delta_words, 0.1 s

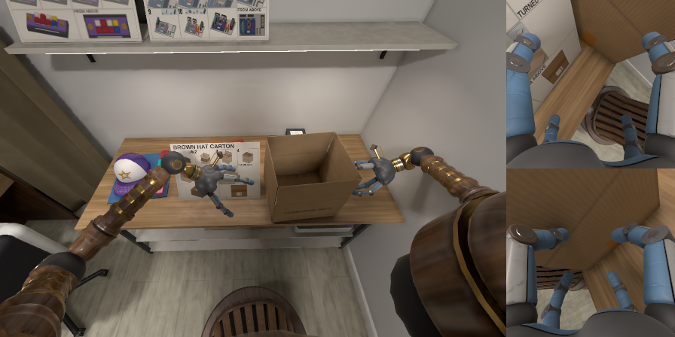R 459 760 528, -83 56 -5, 56 83 0, 99, tips 0 -60 179, 59 0 179, 0 59 179, -60 0 179. L -97 737 463, 65 76 8, 76 -64 -6, 195, tips 0 111 179, 110 0 179, 0 -110 179, -110 0 179. Base. Camera 907, 0 78 62, 100 0 0

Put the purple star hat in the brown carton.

R right 1 up 12 away 2 tipaway 10 ccw 6 open 1t500500500i500500500m500500500r500500500 L left 30 up 15 tipaway 9 cw 14 tipleft 8t500499501i500500500m500500500r500500500 B500500500
